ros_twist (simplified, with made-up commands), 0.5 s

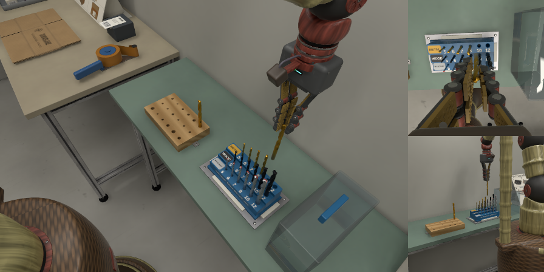R 677 4 1153, -1 1 -100, 23 -97 -1, 8. Camera 360 -275 1576, 25 59 -77, 92 -40 -1

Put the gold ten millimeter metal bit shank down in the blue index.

twist: {linear: {x: 0.001, y: -0.010, z: -0.063}, angular: {x: 0.00, y: 0.00, z: 0.00}}
gripper: {position: 0.000}
